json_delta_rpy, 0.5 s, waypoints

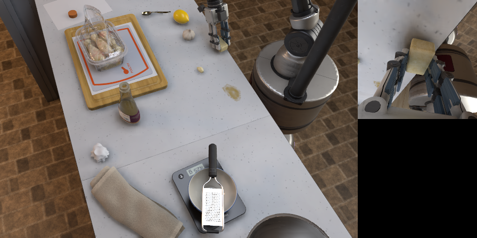R 337 -3 36, -35 24 -90, -56 -83 0, 39. Camera 127 1020 1013, 19 -50 -84, -92 -39 2

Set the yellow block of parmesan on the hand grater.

{"arm": {"position": {"x": -14.9, "y": 55.8, "z": 46.5}, "rotation": {"roll": 0.0, "pitch": -0.1, "yaw": 0.0}, "grip": 0.30}}
